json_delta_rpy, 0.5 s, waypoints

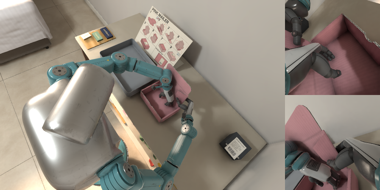R 598 -83 932, 4 95 -31, 100 -4 0, 3, tips 15 35 122, 19 53 124, 4 53 124. L 557 -15 825, -4 24 -97, -15 96 25, 48, tips 15 -15 125, 21 -77 125, 4 -79 125. Base. Camera 112 -243 1767, 33 32 -89, 81 -58 9

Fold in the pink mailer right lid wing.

{"right": {"position": {"x": -3.0, "y": -6.5, "z": -1.9}, "rotation": {"roll": 0.1, "pitch": 0.3, "yaw": 0.0}, "grip": 0.00, "thumb": {"thumb_x": 0.1, "thumb_y": -2.8, "thumb_z": 0.5}, "index": {"index_x": 0.3, "index_y": 0.9, "index_z": 0.3}, "middle": {"middle_x": 0.2, "middle_y": 0.7, "middle_z": 0.5}}, "left": {"position": {"x": 1.6, "y": 1.8, "z": -9.0}, "rotation": {"roll": 0.6, "pitch": 0.0, "yaw": 0.6}, "grip": 0.61, "thumb": {"thumb_x": -0.1, "thumb_y": -0.1, "thumb_z": 0.0}, "index": {"index_x": -1.0, "index_y": -18.0, "index_z": -1.0}, "middle": {"middle_x": -0.9, "middle_y": -3.1, "middle_z": 1.4}}, "base": {"forward": -0.6, "left": 0.0, "turn_left": 0.0}}
